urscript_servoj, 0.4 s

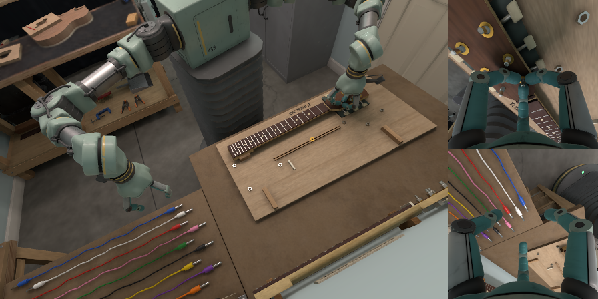R joints 90 77 -83 101 -129 120 52, 420 -483 164, 0 0 -100, -36 93 0, 80, tips 0 -48 147, 42 24 147, -42 24 147. L joints 82 52 -93 103 -127 99 13, 483 283 45, 0 0 -100, 99 -16 0, 10, tips 0 13 132, 11 -7 133, -11 -7 132. Torso joints 397. Base. Camera 779 -344 739, -51 17 -84, 55 82 -16
servoj([1.5795, 1.3463, -1.4468, 1.7585, -2.2587, 2.0903, 0.9043]) # right
rq_move(111) # right
set_thumb([0.000, -0.048, 0.147]) # right
set_index([0.042, 0.024, 0.147]) # right
set_middle([-0.042, 0.024, 0.147]) # right
servoj([1.4242, 0.8991, -1.6152, 1.8035, -2.2232, 1.7223, 0.2282]) # left
rq_move(237) # left
set_thumb([0.000, 0.013, 0.132]) # left
set_index([0.011, -0.007, 0.133]) # left
set_middle([-0.011, -0.007, 0.132]) # left
set_torso([0.397])
set_base([0.000, 0.000, 0.0000])

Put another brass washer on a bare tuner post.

rq_move(112) # right
rq_move(223) # left
set_thumb([0.000, 0.017, 0.132]) # left
set_index([0.014, -0.008, 0.133]) # left
set_middle([-0.014, -0.008, 0.132]) # left
set_base([0.000, 0.000, -0.0001])
